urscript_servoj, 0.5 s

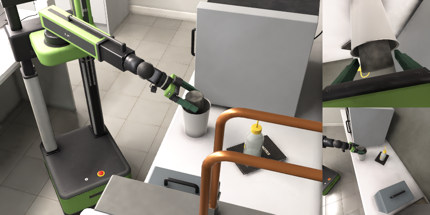R joints -19 123 41 -48 128, 779 386 1172, 47 68 -56, -82 58 1, 100. Torso joints 816. Camera 1933 -333 2310, -68 33 -65, 45 89 -3
servoj([-0.3361, 0.123, 0.7124, -0.8344, 2.2385])
rq_move(23)
set_torso([0.816])

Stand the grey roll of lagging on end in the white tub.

servoj([-0.2277, 0.045, 0.8955, -0.8629, 2.0604])
rq_move(0)
